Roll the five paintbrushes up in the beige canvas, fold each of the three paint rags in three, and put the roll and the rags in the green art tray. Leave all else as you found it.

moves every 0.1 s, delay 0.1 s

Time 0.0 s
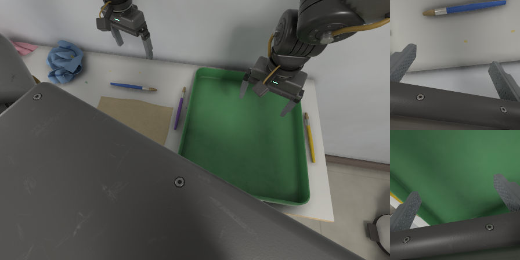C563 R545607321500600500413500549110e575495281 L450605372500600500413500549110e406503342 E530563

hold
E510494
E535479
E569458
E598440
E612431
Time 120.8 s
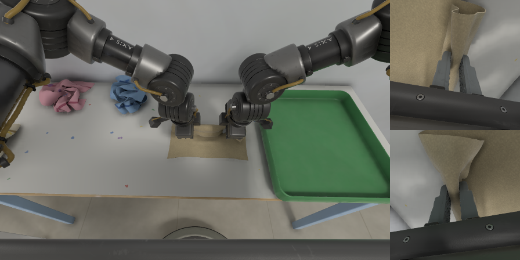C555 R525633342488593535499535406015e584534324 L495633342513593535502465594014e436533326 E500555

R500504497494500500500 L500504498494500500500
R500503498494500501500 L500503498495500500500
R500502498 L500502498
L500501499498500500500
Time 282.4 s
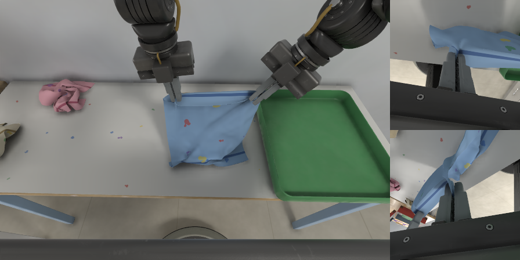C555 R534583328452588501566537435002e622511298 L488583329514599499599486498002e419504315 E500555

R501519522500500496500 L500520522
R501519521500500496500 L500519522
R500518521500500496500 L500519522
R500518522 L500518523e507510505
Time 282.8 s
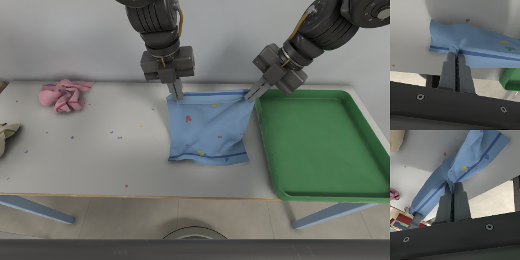C555 R534591337456590500568534435002e616514304 L488591338514599499599486498002e422509318 E500555

R501518522501501497500 L500519523
R501518522501501497500e485505512 L500518523
R501518522e484504512 L500518522
R501518522500500497500e484506512 L500518522
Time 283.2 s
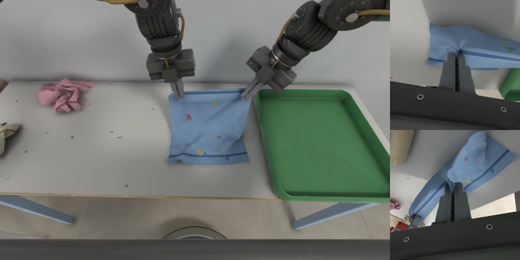C555 R534598345459591501569531434002e611516309 L488598346514599499599486498002e425514320 E500555

R501518522500500497500e485509512 L500518523
R501518523500500497500e482509513 L500518523
R501519523500500497500 L500518523
R500518522 L500518522
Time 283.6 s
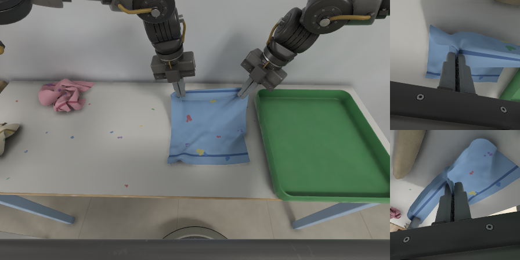C555 R534605354462592500570529435002e604520314 L488605355514599499599486498002e429519322 E500555

R500518522501500497500 L500519522
R501516521501500497500 L500517521
R501511514 L500511514
L500504506
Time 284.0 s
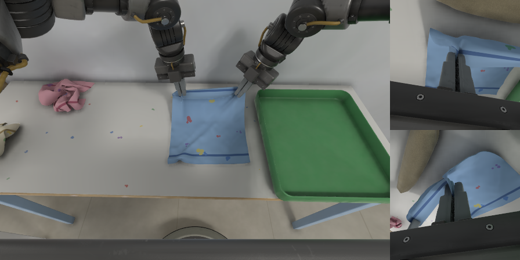C555 R534612362465594500571527435002e598524318 L488612364514599499599486498002e434524324 E500555

hold
R500499498
hold
hold
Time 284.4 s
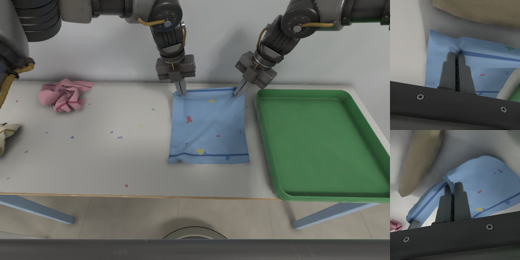C555 R534612363465594501571527435002e598524318 L488613364514599500599486498002e434525324 E500555

R500501506501500500500 L500500507502500500500
R501500512502500500500 L500500513505500500500
R501500516503500500500 L500500517506500500500
R501500516504501500500 L500501517506500500500
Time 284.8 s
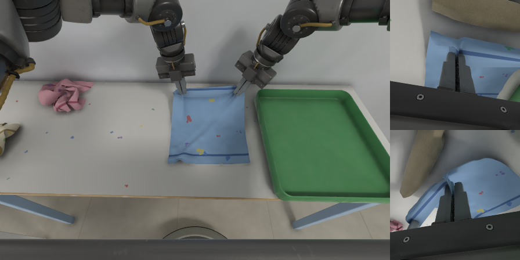C555 R535613366465594502571528435002e597525319 L488613367514599504599486498002e435525324 E500555

R500501516504501499500 L500501517506500500500
R501500516504500499500 L500500517506500500500
R501500516503500500500 L500500518506500500500
R501500516503500500500 L500500518506500500500
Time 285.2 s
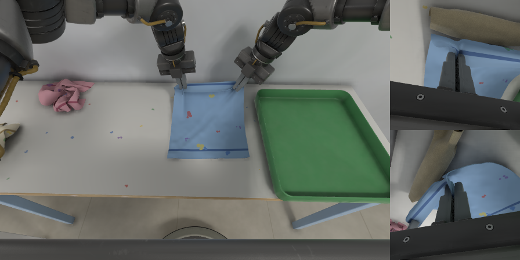C555 R535613372466594507571531437002e594526320 L488613374514598511599486497002e436526324 E500555

R500501516504500500500 L500501517507500500500
R500501516504500499500 L500500517507500500500
R500501515504500500500 L500500517506500500500
R500500515503500500500 L500500516506500500500
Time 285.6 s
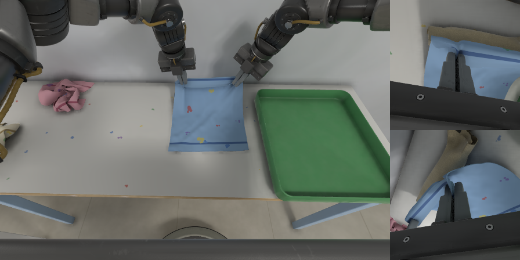C555 R535613379466593511571533438002e592527321 L488613381514597519599486496002e438527324 E500555

R501500510 L500501510
L500500504
hold
R501499499501500500500
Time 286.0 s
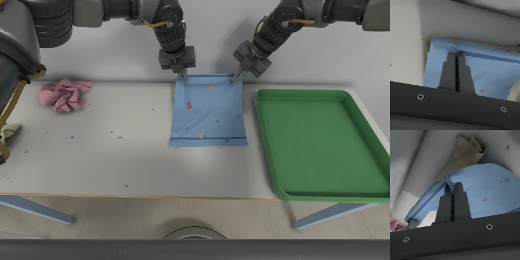C555 R535613382465593513571535439002e591528321 L488613384514596523599487495002e438528324 E500555

R501499500
L500500500
hold
hold
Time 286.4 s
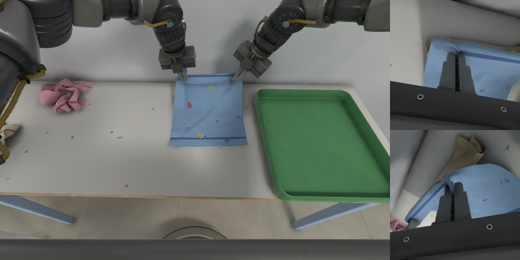C555 R535613382465593514571536439002e591527321 L488613385514596524599487495002e438528324 E500555

R500500500
hold
R500500501
hold
R500500500
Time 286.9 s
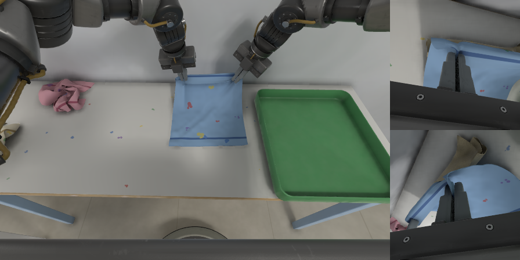C555 R535613382465593514571535439002e591528321 L488613384514596524599487495002e438528324 E500555

hold
R500500496 L500500497
R500500492501499499500 L500500492499500500500
R500500488501497499500 L499500487498500500500
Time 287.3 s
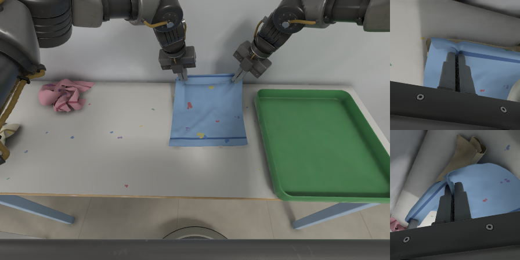C555 R535614381465593514571535439002e591528321 L488614384514596523599487495002e438528324 E500555

R499500486501497499500e507493496 L499500485497500500500
R499500485501497500500 L499500485497500500500
R500500485501497500500 L499500485497500500500
R500500485501497500500 L499500485
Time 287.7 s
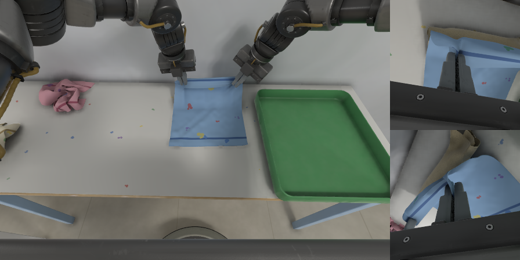C555 R535614376466593514573536442002e594526320 L488614378514597520599486496002e435527324 E500555

R500500486501497499500 L500501485498500500500
R500502486 L500503485498500500500
R500506486500498500500 L499506485
R500509486500499500500 L500508485
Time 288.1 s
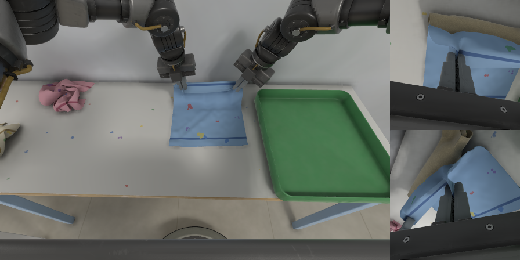C555 R535615370466593514576536445002e599525318 L488615372514597518599486496002e432526324 E500555

R500510486 L500509485e495500500
R500509486 L500510485
R500510485 L499510485
R499508488 L499508488
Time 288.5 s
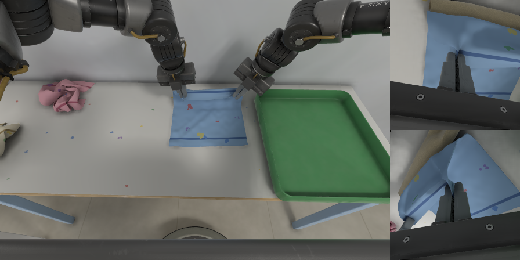C555 R535618365466593514576536446002e600526318 L488618367514597518599486496002e430526324 E500555

L499504493
L500501498
hold
hold
hold
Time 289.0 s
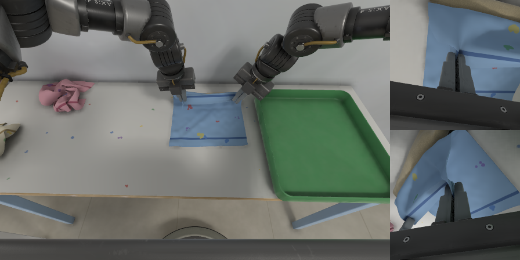C555 R534620363466593514576536446002e602528317 L488620364514597517599486496002e429527324 E500555

hold
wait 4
R502506497500498500500 L501507497497500503500
R503513494501497499500 L502513494495500505500
R504518493501496499500 L503517492494499507500
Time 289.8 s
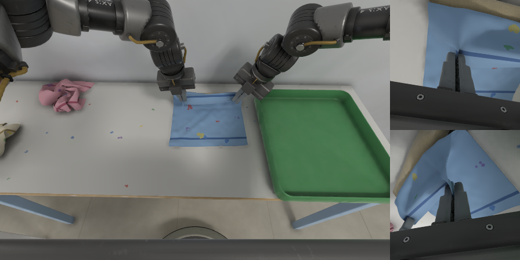C555 R535620363466593513576536446002e602528317 L488620364513598516599487496002e430528325 E500555

R504517494502496500500 L503517492495499507500
R504517494502496500500e503507500 L503517492494499507500
R504516493502496499500 L503517492495499507500
R503514496 L502515495496500505500
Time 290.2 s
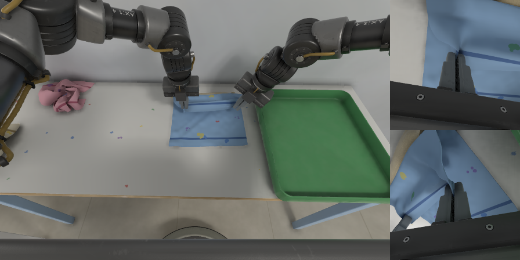C555 R536627360465593514579537451002e603532317 L489627361505600508600496498002e439532325 E500555

R502513499 L502514497
R501512501 L501513500
R501512500 L501513501
R501511500 L500514501
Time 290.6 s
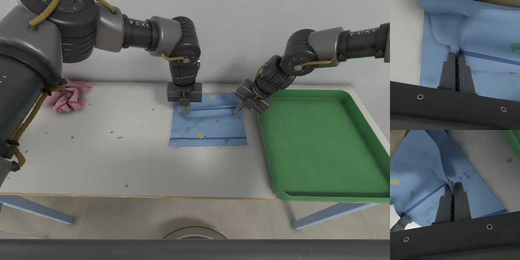C555 R537633359466593514581536453002e603535318 L490633360500600505600500498002e444536325 E500555

R502511500 L501513500
R501507501 L501508500
R501503501
hold
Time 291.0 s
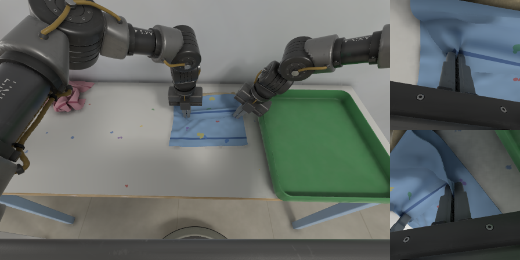C555 R537637359466593514581536453002e603538318 L491638360500600505600500498002e445539326 E500555

hold
hold
hold
R500500500500500500510 L497500500500500500509
R501499500500500500509 L494500500500500500521
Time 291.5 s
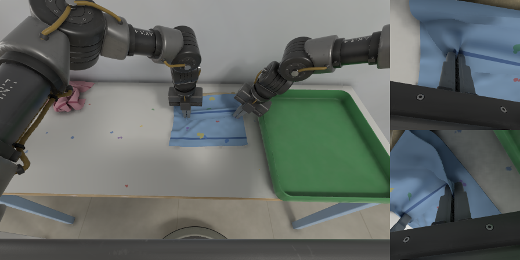C555 R537637360466593514581536453002e603538318 L490638360500600505600500498002e445539326 E500555

L493501500
R501499500500500500506 L493501500500500500533
R501499499 L493501500
R501499500500500500511 L493500500500500500516
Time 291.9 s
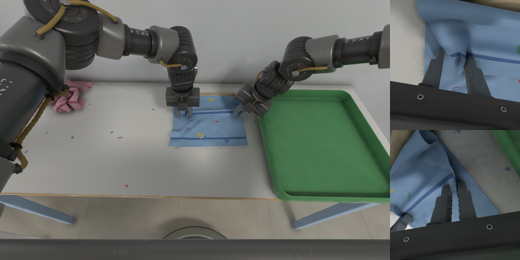C555 R538637360466593514581536453017e603537318 L488638360500600505600500498035e442539326 E500555

R501499500 L493500500
R502498500 L493499500
R505494498e508499496 L494497500
R508490497e512500494 L495493499
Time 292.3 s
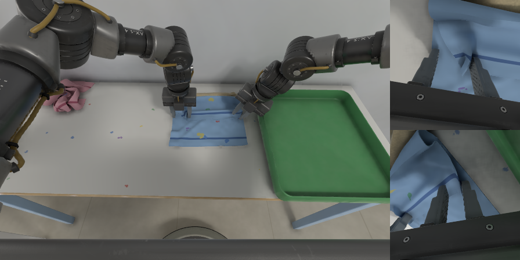C555 R539636359466593514581536453022e604537318 L485638360500600505600500498047e440539326 E500555

R510487497e513497493 L495491498
R509486496500499500508e510495494 L495490498
R503486492499496497500e500488498 L497490495499500500500
R498487488499492493516 L499489492498500500500
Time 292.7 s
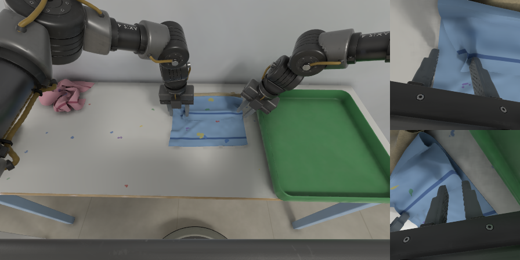C555 R542631358466593513581536454028e608536316 L483635360500600505600500498047e438537326 E500555

R494487485499489490500 L500488489498500500500
R493487485499488490508 L500487489498500500500
R493487485499488490500 L500487489497500500500
R494488486499489491500 L501488490
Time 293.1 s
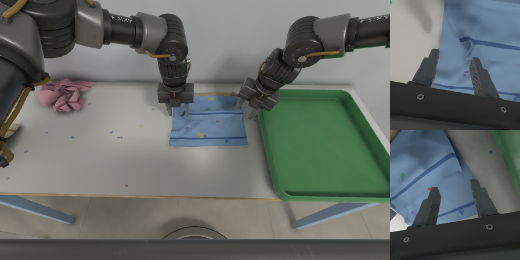C555 R540625352477597508592524468046e601527317 L484629355500600502600500498047e436532326 E500555

R497492491499493494500 L501492494498500500500
R498497496499497497500 L500496497
R500500499
hold
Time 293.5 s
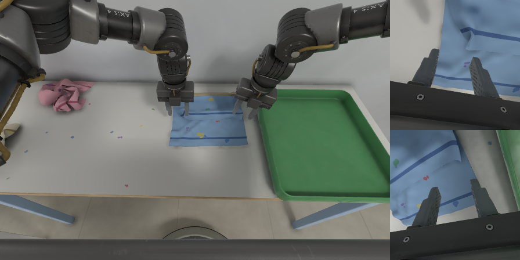C555 R539623350483598505595518473046e597524318 L484627353501600500600499498047e435531325 E500555

hold
R498499488499495497500 L500497485e497493499
R496499476499491493500 L501494471
R494498469499488491500 L501491462
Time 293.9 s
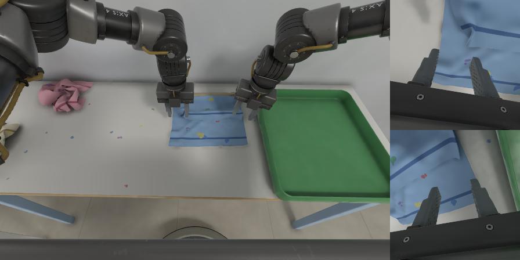C555 R538623345486599504597514479046e595522318 L484626348500600500600500498047e434529325 E500555

R494497468499487491500 L500491460
R495497470498487491500 L500491461
R496498472498488492500 L501492464
R497499481498492494500 L501495476
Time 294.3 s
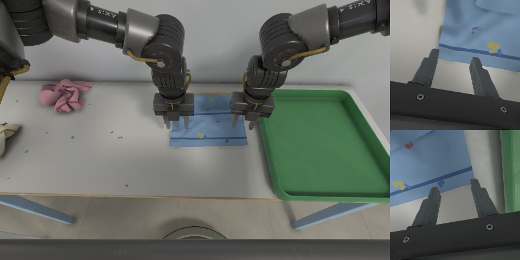C555 R536622334498600501600502496046e587518320 L484623333501600501600499498047e430526324 E500555

hold
R500500499
hold
hold
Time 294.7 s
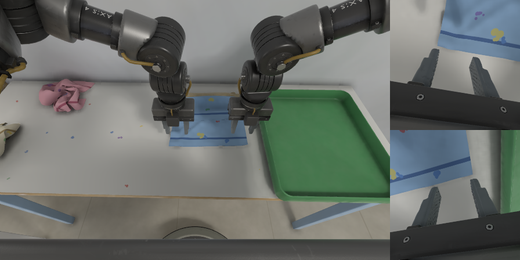C555 R536622332500600500600500498046e585518320 L484622331501600500600499498047e430526324 E500555

hold
hold
R500499499
hold
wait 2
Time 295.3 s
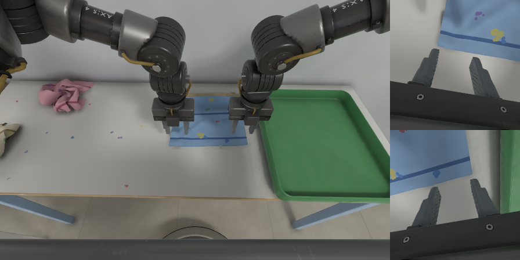C555 R536622331500600500600500498046e585518320 L484622331501600500600499498047e430526324 E500555

R500502500500507500500e499500500 L500501500500492500500
R499504501500515500500 L500503501500485500497
R499506502500519500500 L500505501500481500500
R499506502500519500500 L501506502500481500500
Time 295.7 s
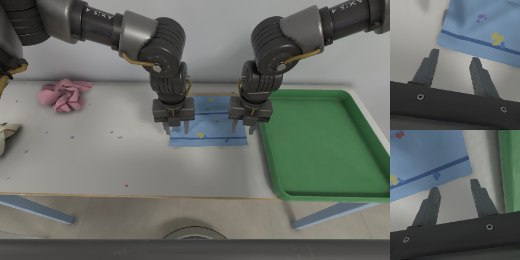C555 R536623332500600500599500486046e585518320 L484623331500600500599500511045e430526324 E500555

R500505501500519500500 L501506502500481500500
R500505501501519500497 L501505502500481500500
R500505501501519500497 L500505501500481500500
R499505501500519500500e500505502 L500505501500481500500e502503500
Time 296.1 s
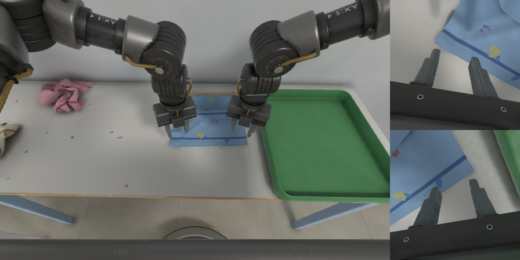C555 R536626332500600500591500458043e586522321 L485626332500600500592500539044e429531325 E500555

R499505502500519500500e499504501 L500505501500481500500e502504501
R500505501500519500500e499506502 L500505501500481500500
R500505501500519500500e500507502 L500505501500480500500
R500505501500519500500e501507502 L500505502500481500497
